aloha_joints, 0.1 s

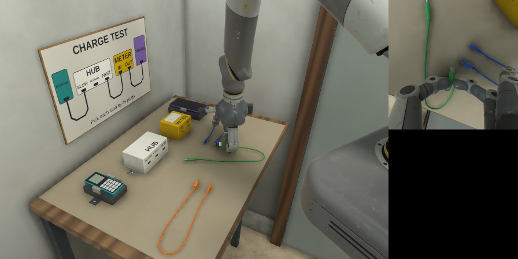R joints -20 50 -24 112 38 27 -19, 572 -17 25, 8 -4 -100, 90 -43 8, 4, tips 0 -17 159, 30 113 167, 0 10 157, -30 114 165. Torso joints 849. Base. Camera -57 481 591, 73 -42 -54, -51 -86 0
[-0.346, 0.871, -0.425, 1.947, 0.662, 0.467, -0.326, 0.03, 0.000, -0.017, 0.159, 0.030, 0.113, 0.167, 0.000, 0.010, 0.157, -0.030, 0.114, 0.165, 0.849, 0.000, 0.000, 0.000]

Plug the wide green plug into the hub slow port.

[-0.350, 0.868, -0.429, 1.948, 0.658, 0.472, -0.324, 0.00, 0.000, -0.010, 0.154, 0.030, 0.117, 0.164, 0.000, 0.004, 0.155, -0.030, 0.111, 0.167, 0.849, 0.000, 0.000, 0.000]
